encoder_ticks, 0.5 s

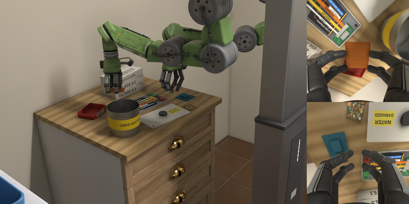R joints -28 -28 86 42 45 -121 -13, 429 5 955, 1 7 -100, 13 99 7, 18, tips 18 -17 146, 18 17 146, -18 17 147, -18 -17 146. L joints 9 -11 86 29 47 -131 -12, 523 266 1011, 0 1 -100, -62 78 0, 45, tips 18 30 131, 18 -31 131, -18 -31 131, -18 29 131. Torso joints 809. Base. Camera -632 1231 1628, 63 -65 -41, -74 -67 -6
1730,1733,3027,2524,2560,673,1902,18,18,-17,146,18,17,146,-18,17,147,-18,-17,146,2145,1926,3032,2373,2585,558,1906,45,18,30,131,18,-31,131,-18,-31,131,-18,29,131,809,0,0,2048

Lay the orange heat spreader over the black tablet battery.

1730,1733,3027,2524,2560,673,1902,19,18,-18,147,18,18,147,-18,17,147,-18,-18,147,2044,1903,3032,2404,2598,544,1775,30,18,24,129,18,-24,129,-18,-23,129,-18,24,129,809,0,0,2048
